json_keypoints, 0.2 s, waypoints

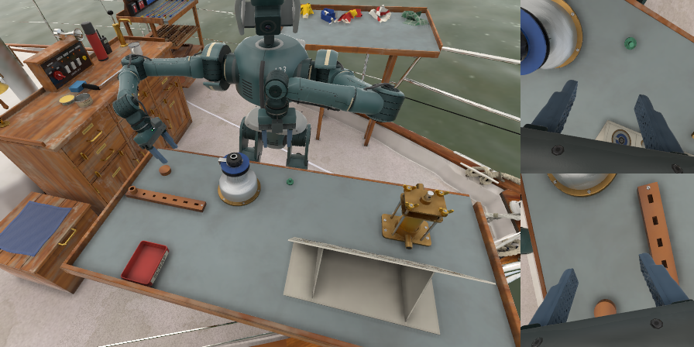R 409 -293 1060, 0 42 -91, 100 0 0, 69. L 358 102 1136, 0 0 -100, -25 97 0, 65. Base. Camera 997 249 1724, -63 -21 -75, -26 96 -5
{"right": {"points": [409.6, -343.4, 1168.7, 364.7, -293.2, 1059.8, 454.0, -293.0, 1059.8]}, "left": {"points": [358.5, 102.4, 1256.0, 347.7, 143.4, 1136.0, 368.8, 61.2, 1136.0]}, "base": [0.0, 0.0, 0.000]}

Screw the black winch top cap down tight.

{"done": true}
